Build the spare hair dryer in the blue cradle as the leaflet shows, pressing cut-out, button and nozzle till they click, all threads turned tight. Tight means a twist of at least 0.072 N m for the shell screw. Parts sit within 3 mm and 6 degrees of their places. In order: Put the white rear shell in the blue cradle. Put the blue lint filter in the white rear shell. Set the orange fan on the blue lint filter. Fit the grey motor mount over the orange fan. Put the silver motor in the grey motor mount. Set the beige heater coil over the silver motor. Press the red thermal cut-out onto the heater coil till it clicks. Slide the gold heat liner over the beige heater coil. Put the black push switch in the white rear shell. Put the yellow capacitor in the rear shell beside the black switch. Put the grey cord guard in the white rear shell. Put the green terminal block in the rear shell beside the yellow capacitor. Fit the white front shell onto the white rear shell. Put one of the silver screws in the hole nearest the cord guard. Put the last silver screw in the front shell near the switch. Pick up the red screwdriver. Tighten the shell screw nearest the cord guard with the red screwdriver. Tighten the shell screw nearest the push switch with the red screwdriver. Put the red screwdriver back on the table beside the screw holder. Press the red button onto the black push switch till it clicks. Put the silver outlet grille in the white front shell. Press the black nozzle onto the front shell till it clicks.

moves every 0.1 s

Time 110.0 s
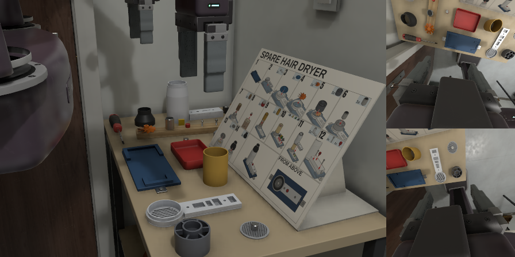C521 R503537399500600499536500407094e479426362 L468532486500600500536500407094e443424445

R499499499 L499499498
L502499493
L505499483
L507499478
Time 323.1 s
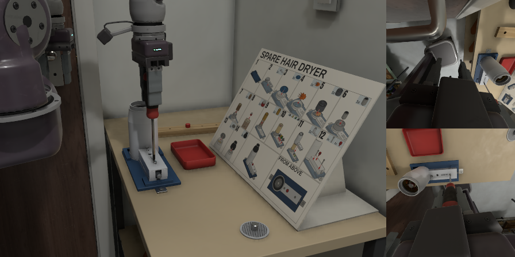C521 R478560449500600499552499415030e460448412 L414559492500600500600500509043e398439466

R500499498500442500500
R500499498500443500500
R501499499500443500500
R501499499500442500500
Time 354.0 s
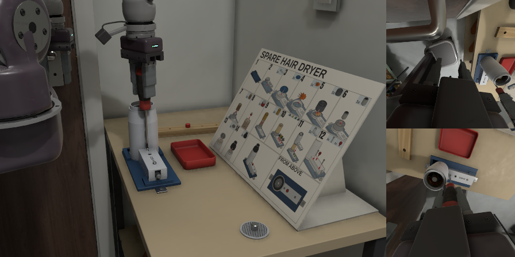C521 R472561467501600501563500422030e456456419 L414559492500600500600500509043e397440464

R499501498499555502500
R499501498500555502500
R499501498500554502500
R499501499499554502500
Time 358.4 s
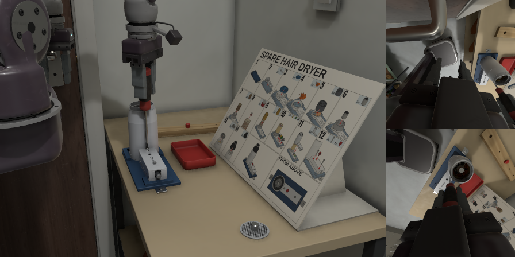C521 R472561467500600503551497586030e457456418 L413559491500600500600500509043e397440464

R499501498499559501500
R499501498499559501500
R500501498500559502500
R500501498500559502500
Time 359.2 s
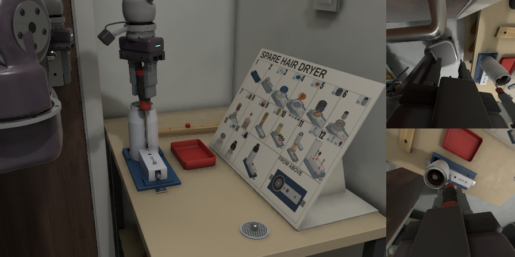C521 R472561467501600501574500432030e456456419 L414559492500600500600500509043e397440464

R499501498500559501500
R499501499500559502500
R499501499500559502500
R499501499500559502500
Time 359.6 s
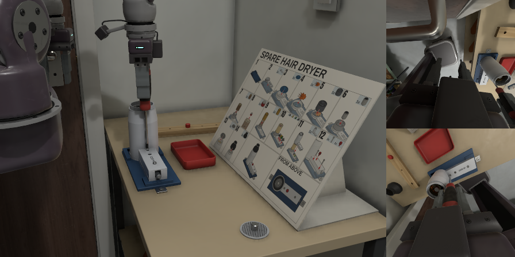C521 R472561467500600501494501400030e456456419 L414559492500600500600500509043e397440464

R500501499500559502500
R500501499500559502500
R500501499500559502500
R500501499500559502500
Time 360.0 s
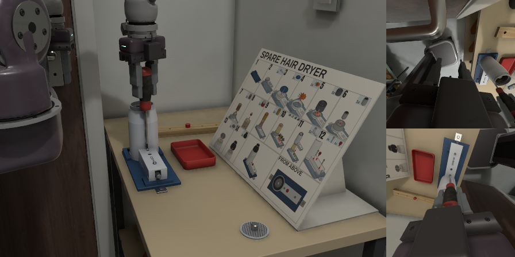C521 R472561468499600501419500441030e457456419 L414559492500600500600500509043e397440464

R500501499500560502500
R500501499500555502500
R500501499500534501500
R499501499500513501500
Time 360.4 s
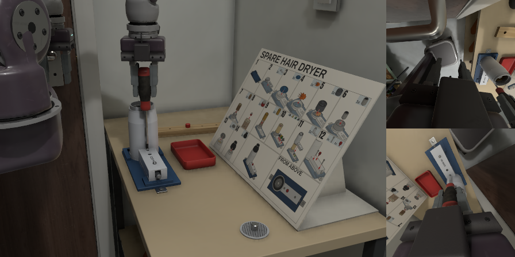C521 R472561468498600501400498499030e457456419 L414559491500600500600500509043e397440464

hold
hold
hold
R499498499500499500500
R499494499500493500500
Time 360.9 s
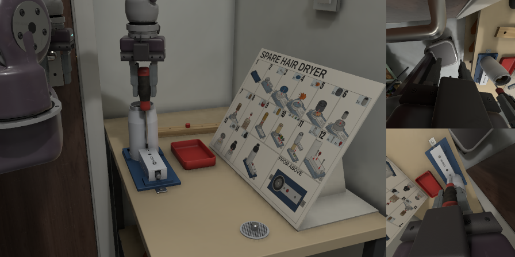C521 R472561468499600501400499499030e457456419 L414559492500600500600500509043e397440464

R499494499500473500500
R499497499500453500500
R499499498500444499500
R499499498501443499500
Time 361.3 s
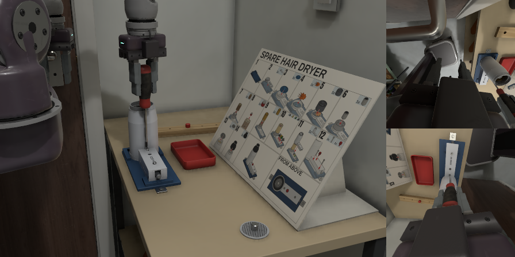C521 R472560468499600500418499443030e457456419 L414559492500600500600500509043e397440464

R499499498501443499500
R500499498500442499500
R500499498500442499500
R499499498500442499500
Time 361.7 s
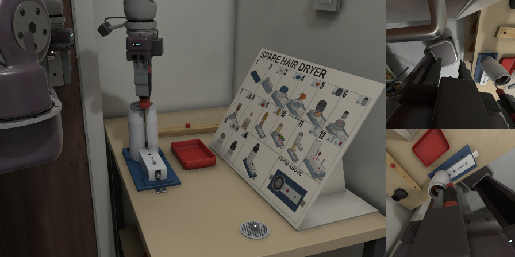C521 R472560467500600500502500400030e456456419 L414559492500600500600500509043e397440464

R499499498500442499500
R500499498501443499500
R500499498501443499500
R500499498500442499500
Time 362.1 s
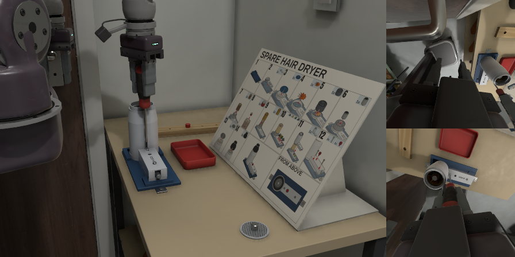C521 R471560467501600501571500430030e456455418 L414559492500600500600500509043e397440464

R500500499500442499500
R501500499500443499500
R501499498500443499500
R501499498501442499500
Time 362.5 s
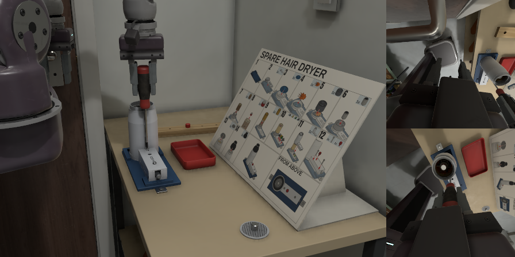C521 R472560467500600502598499521030e456455418 L414559492500600500600500509043e397440464

R501499499501442499500
R500499499501442498500
R500499499501442498500
R500499499500442499500
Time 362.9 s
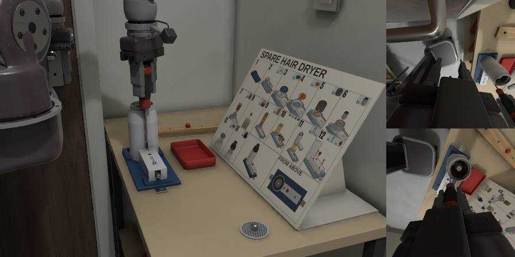C521 R472560467500600503545498589030e456455418 L414559492500600500600500509043e397440464

R501499500500443499500
R500499500501447499500
R500502499501467499500
R500505499500492500500
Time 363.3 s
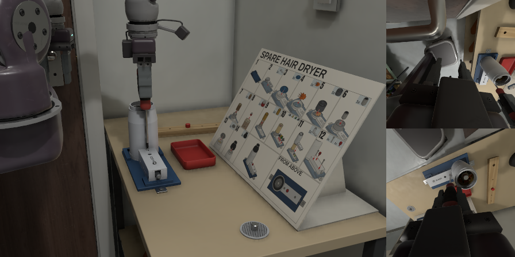C521 R472561467499600503486497599030e457456418 L414559492500600500600500509043e397440464

R499504498500522501500
R499501498500547501500
R499501498500557501500
R499501498500559501500
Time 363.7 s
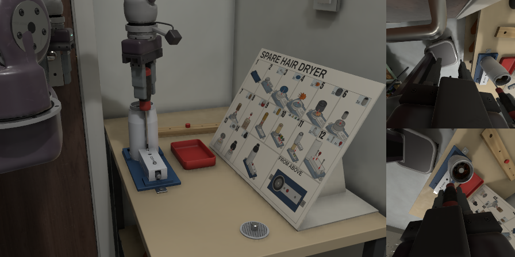C521 R472561467500600503551497586030e457456418 L413559491500600500600500509043e397440464

R499501498500559501500
R500501499499559502500
R500501499499559502500
R499501498500559501500
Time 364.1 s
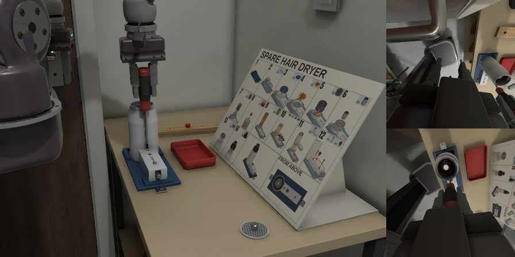C521 R472561467501600502597499526030e456456419 L414559492500600500600500509043e397440464

R499501498500559501500
R499502498500559502500
R499501499500559502500
R499501499499559502500
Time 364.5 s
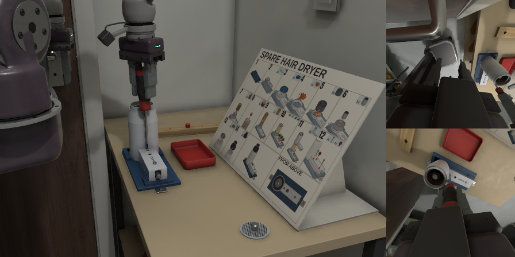C521 R472561467501600502581500441030e456456419 L414559491500600500600500509043e397440464

R499501499499559502500
R499502499500559502500
R499502499500559501500
R499501499500560502500
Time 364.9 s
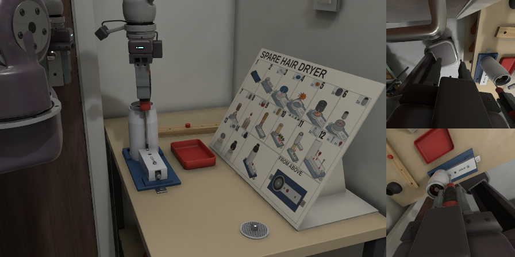C521 R472562468501600500494500400030e456457419 L413559491500600500600500509043e397440464

R500502499500560502500
R500502499500559502500
R500502499500559502500
R500501499500559502500
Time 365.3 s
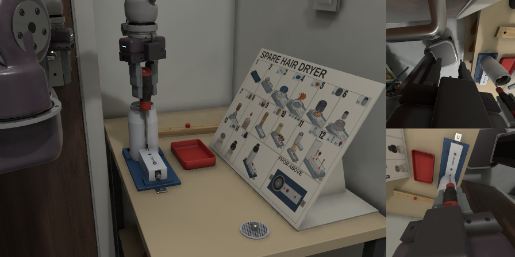C521 R472562468499600501419500442030e457457420 L414559491500600500600500509043e397440464

R500501499500559502500
R500502499500555502500
R499501499500535501500
R499501499
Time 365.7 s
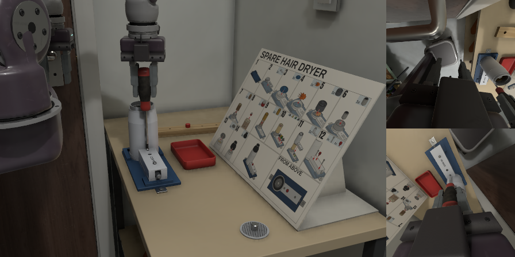C521 R472562468499600501400499501030e457457419 L414559491500600500600500509043e397440464

hold
hold
R499498499500499501500
R499494499500493501500
R499494499500473500500
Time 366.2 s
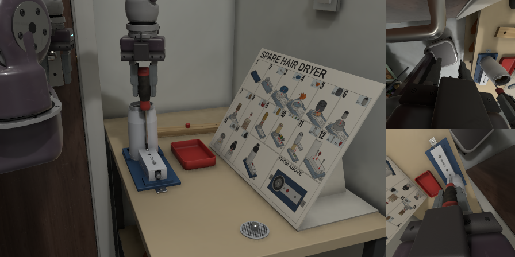C521 R472561468498600501400498499030e457456419 L414559492500600500600500509043e397440464

R499497499501453499500
R499499498501445499500
R499499498500443499500
R500499498500442499500
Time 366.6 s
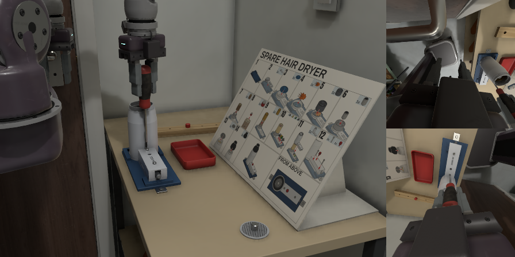C521 R471560467499600500432499427030e456456419 L414559492500600500600500509043e397440464

R500499499500442499500
R499499498501443499500
R499499498501443499500
R500499498500442499500
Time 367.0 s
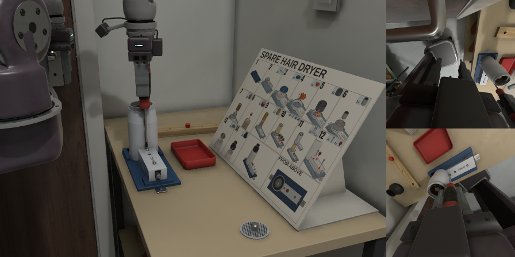C521 R471560467500600501513501401030e456456419 L414559492500600500600500509043e397440464

R500499498500442499500
R500499498500442499500
R500499498500443499500
R500499498501443499500
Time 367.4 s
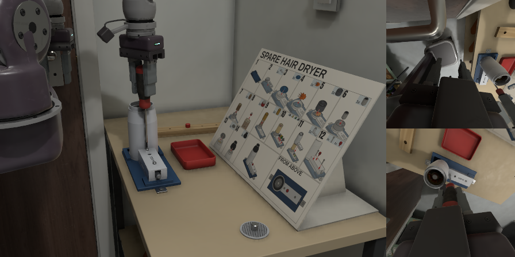C521 R472560467500600501585500447030e456456418 L414559492500600500600500509043e397440464

R501500498501442499500
R501500498500442498500
R500499499500442498500
R500499499500442499500
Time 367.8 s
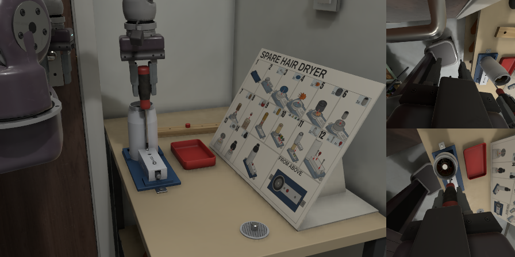C521 R472560467501600502595499532030e456455418 L414559492500600500600500509043e397440464

R501499499501443499500
R501499499501443499500
R500499499500442499500
R500499500500442499500
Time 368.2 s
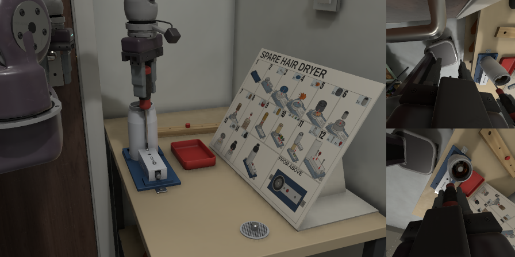C521 R472561467499600502535498593030e457456418 L414559492500600500600500509043e397440464

R500499500501446499500
R500502499501467499500
R500505499501493500500
R499503499500523500500
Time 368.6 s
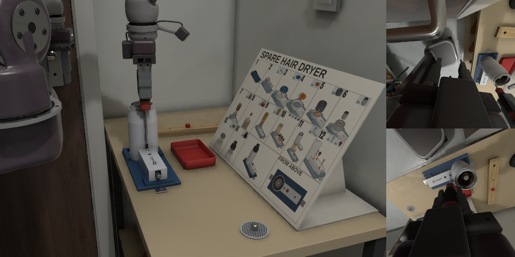C521 R472562467499600503487497599030e457456418 L414559492500600500600500509043e397440464

R500501498500546501500
R500501498500556501500
R500501498500559501500
R499501499499559501500
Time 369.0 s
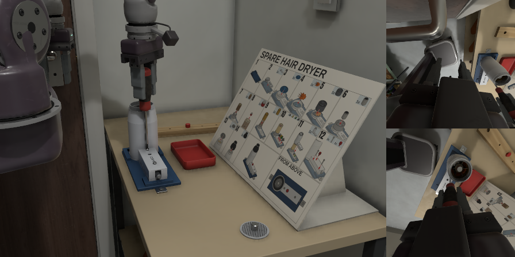C521 R472562467500600503560498580030e457456418 L413559491500600500600500509043e397440464

R499501499499559501500
R499502498500559501500
R500502498500560501500
R500502498500560502500
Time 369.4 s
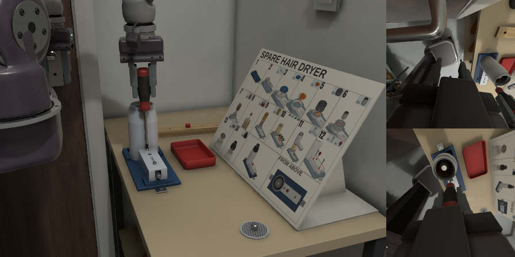C521 R472562467501600502600499504030e456456419 L413559491500600500600500509043e397440464

R499501499500559502500
R499501499499559501500
R499501499499559501500
R499501499500559501500
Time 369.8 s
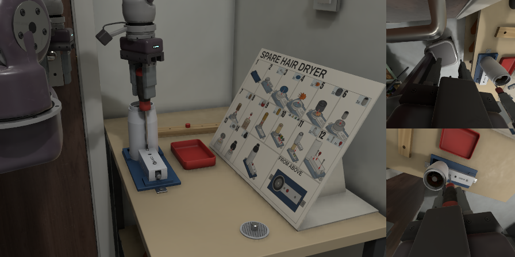C521 R472562467501600501566500425030e456456419 L414559492500600500600500509043e397440464

R499502499500559501500
R500501499500559502500
R500501499500559502500
R500501499500559502500
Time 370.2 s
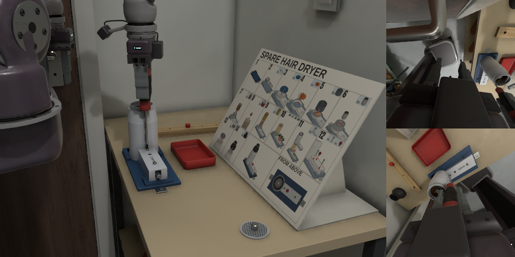C521 R472562468500600500483500401030e456457420 L414559492500600500600500509043e397440464

R500502499500559501500
R500501499500559501500
R500501499500559501500
R500501499500560502500
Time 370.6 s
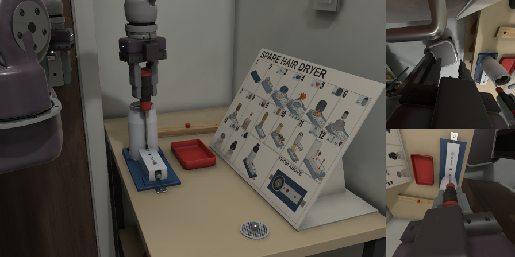C521 R472562468499600500413499451030e457457420 L414559491500600500600500509043e397440464

R500501499500556502500
R500501498500534501500
R499501498500512500500
R499501499500503500500
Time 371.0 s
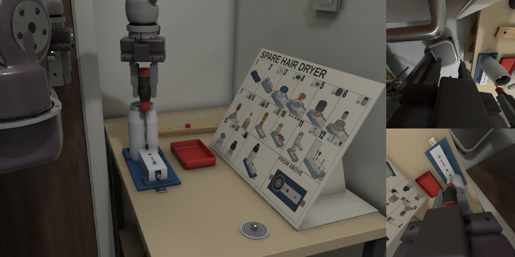C521 R472562468499600501400499501030e457457419 L414559491500600500600500509043e397440464

hold
hold
R500498498501499501500
R500494498501493500500
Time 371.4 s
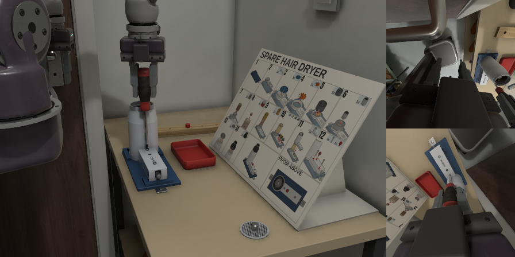C521 R472562468498600501400498501030e457457419 L414559492500600500600500509043e397440464

R499494499500473500500
R498497499500453499500
R499499499500444499500
R499499499500442499500
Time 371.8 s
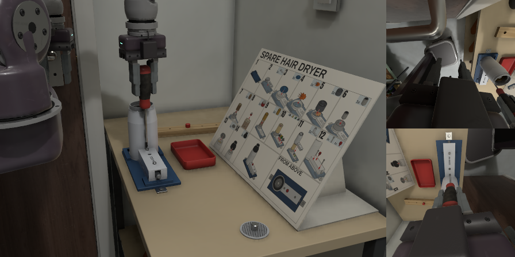C521 R472560468499600501412499453030e457456419 L414559492500600500600500509043e397440464

R499499498500443499500
R500499498501443499500
R500499498501442499500
R500499498500442499500
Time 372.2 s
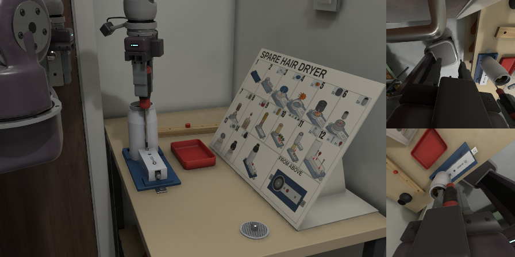C521 R472560468500600501480500402030e456456419 L414559492500600500600500509043e397440464

R499500498500442499500
R499500498500443499500
R500499498500443499500
R501499498500442499500
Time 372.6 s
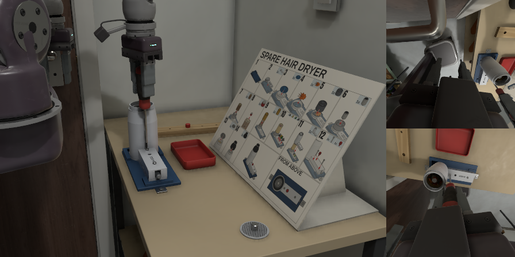C521 R471561467500600500571500430030e456456419 L414559492500600500600500509043e397440464

R501499498501442499500
R500499499501442499500
R500499499500443498500
R501499499500443498500
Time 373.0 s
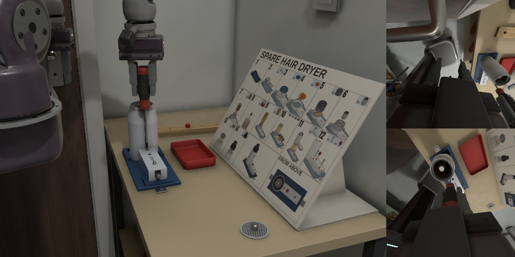C521 R472561467501600502599499510030e456456418 L414559492500600500600500509043e397440464

R501499499501442499500
R500499499501442499500
R500499499500442499500
R501499499500442499500
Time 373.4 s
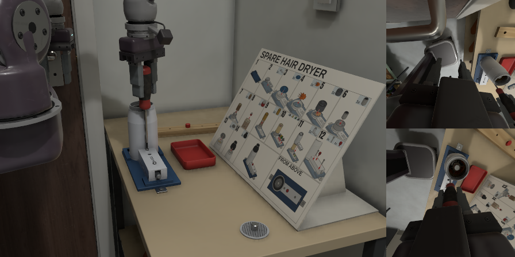C521 R472561467500600503564498577030e456456418 L414559492500600500600500509043e397440464

R501499499501443499500
R500499499501447499500
R499502499501467499500
R499505499500492500500
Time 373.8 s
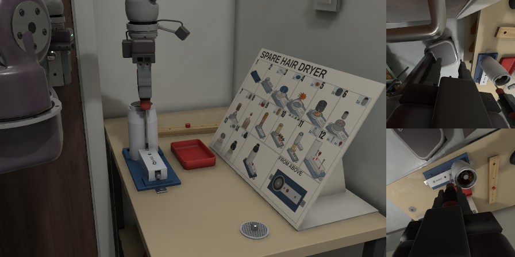C521 R472561467499600503486497599030e457456418 L414559492500600500600500509043e397440464

R500503499500522500500
R500501498500547501500
R500501498500557501500
R500501499500559501500
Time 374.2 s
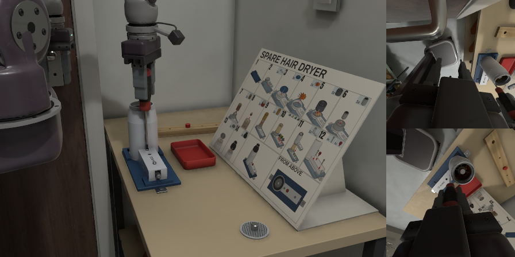C521 R472562467499600503541497591030e457456418 L413559491500600500600500509043e397440464

R499501499499559501500
R499501499499559501500
R500501498500559501500
R500501498500559501500
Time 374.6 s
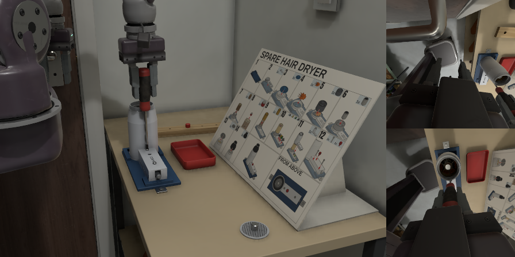C521 R472562467501600502597499526030e456456419 L413559492500600500600500509043e397440464

R499501498500559501500
R499501499500559501500
R500501499500559502500
R500501499500560502500
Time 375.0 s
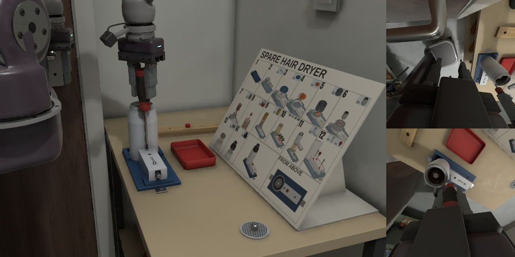C521 R472562467501600501581500442030e456456419 L413559492500600500600500509043e397440464

R499501499500560501500
R499501499499559501500
R500501499500559502500
R500501499500559502500
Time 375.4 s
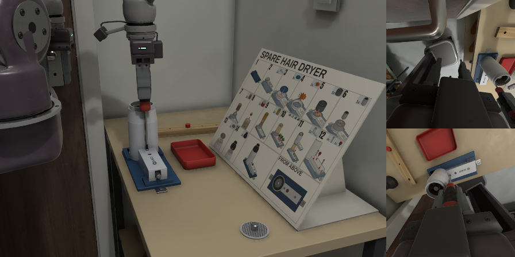C521 R472562467500600500505500400030e456457419 L414559492500600500600500509043e397440464

R500501499500559501500
R500501499500559501500
R500501499500560501500
R500501499500560502500
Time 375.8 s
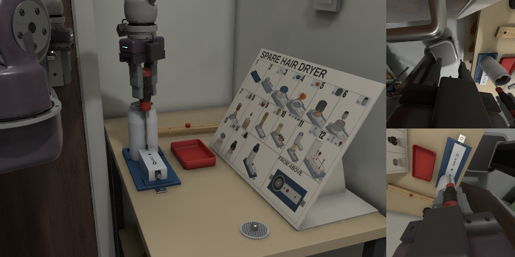C521 R472562468499600500426500433030e457457420 L414559492500600500600500509043e397440464

R500501499500559502500
R500501499500555501500
R500501499500535501500
hold
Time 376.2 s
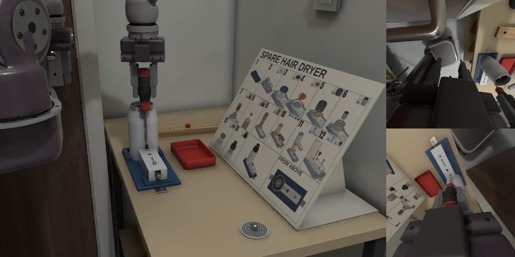C521 R472562468498600501400498499030e457457420 L414559491500600500600500509043e397440464

hold
hold
R499498498501499500500
R499494498501494500500
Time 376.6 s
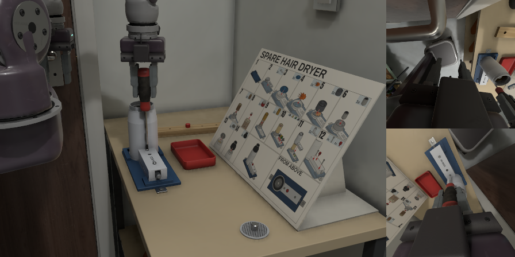C521 R472561468499600501400499499030e457457419 L414559492500600500600500509043e397440464

R499494499500475500500
R499497499500456499500
R499499499500448499500
R499499498500447499500
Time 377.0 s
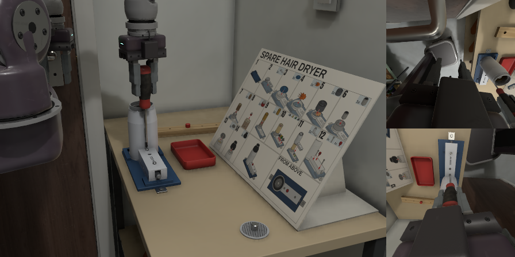C521 R472560468499600500421499438030e456456419 L414559492500600500600500509043e397440464

R500500498500447499500
R500500498500446499500
R499499498500446499500
R499499498501447499500
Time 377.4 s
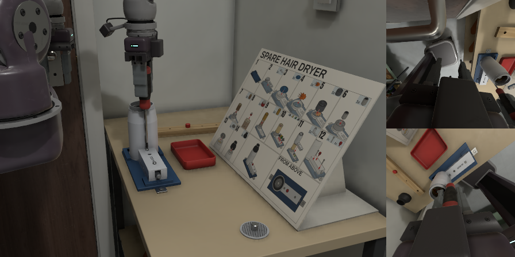C521 R471561467500600500492500400030e456456419 L414559492500600500600500509043e397440464

R499499498500447500500
R500499498500446499500
R500499498500446499500
R500499498500447499500
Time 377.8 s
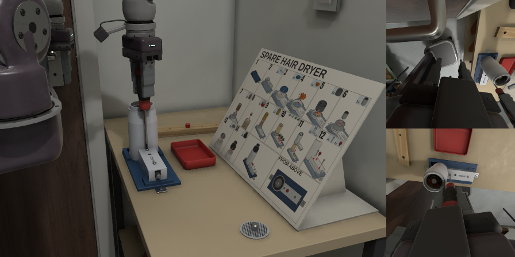C521 R471561467501600500567500426030e456456419 L414559492500600500600500509043e397440464

R500499499501447499500
R501499499501446499500
R501499498500446499500
R500499498500450499500
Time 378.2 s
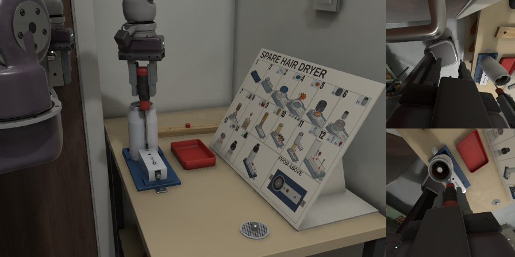C521 R472561467501600502600500498030e456456418 L414559492500600500600500509043e397440464

R500502499500469499500
R500505499500494500500
R500504498500522500500
R500503498499544500500
